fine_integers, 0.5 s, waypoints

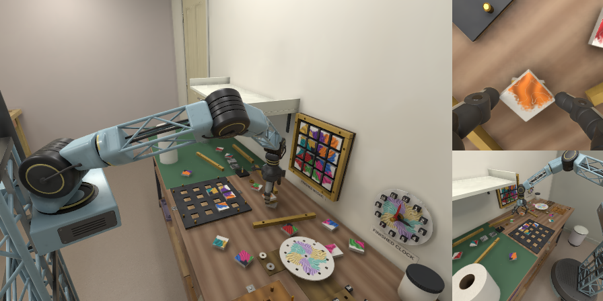R 869 -60 1031, 0 0 -100, 82 58 1, 71, tips 0 -49 176, 30 116 164, 0 46 178, -30 116 164. Base. Camera 120 -751 1734, 52 75 -42, 83 -56 1
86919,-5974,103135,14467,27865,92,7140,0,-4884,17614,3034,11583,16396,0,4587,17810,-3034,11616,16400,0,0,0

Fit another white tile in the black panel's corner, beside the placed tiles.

80341,-2493,105154,14558,27884,103,5673,0,-4308,17579,3034,10071,17394,0,3805,17739,-3034,10227,17318,0,0,0
